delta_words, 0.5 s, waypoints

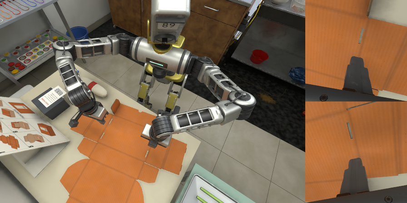R -221 663 276, 14 99 -5, -92 15 36, 0. L 18 662 184, -13 99 5, 92 15 -37, 0. Base. Camera 728, 3 86 51, 100 -3 0

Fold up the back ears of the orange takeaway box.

R left 94 down 11 near 56 tipaway 2 tipleft 6 L right 31 down 10 near 104 tipnear 3 tipright 6 B500500500
